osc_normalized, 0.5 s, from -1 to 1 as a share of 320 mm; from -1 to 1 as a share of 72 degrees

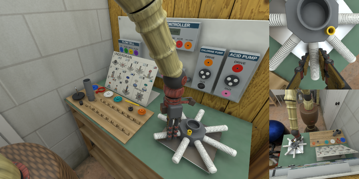R 521 -309 63, -9 -8 -99, -84 -54 12, 26. Base. Camera 112 -348 571, 73 39 -56, 45 -89 -3

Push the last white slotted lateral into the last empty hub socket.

[0.002, 0.001, -0.002, 0.023, -0.031, -0.003, 0.72, 0.000, -0.001, -0.002]
